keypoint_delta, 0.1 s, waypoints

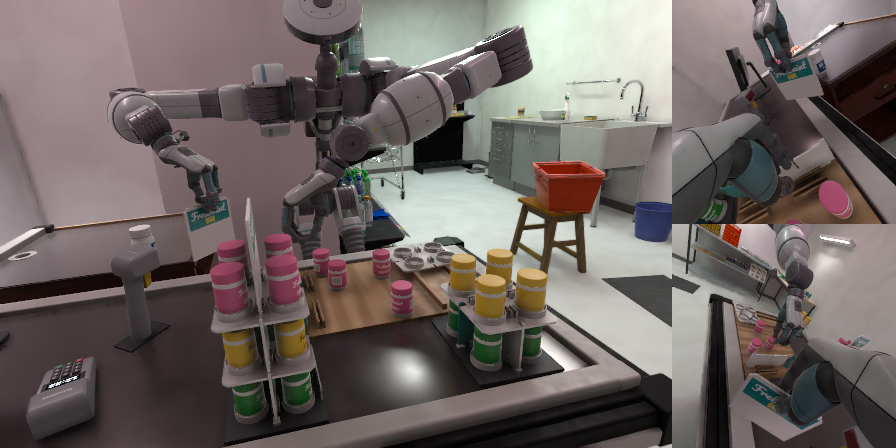R -359 245 971, 8 100 -4, 87 -8 -48, 0, tips 21 48 153, 29 67 154, 5 67 154. L -96 321 895, 0 100 1, 97 0 23, 11, tips 22 -43 152, 30 -74 154, 6 -75 154. Camera 469, -2 31 95, 100 7 0

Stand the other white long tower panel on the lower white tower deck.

R499500501500500501500500501t502515495i500490496m501494497 L471515505504500498495500497t500503501i500498501m501499501
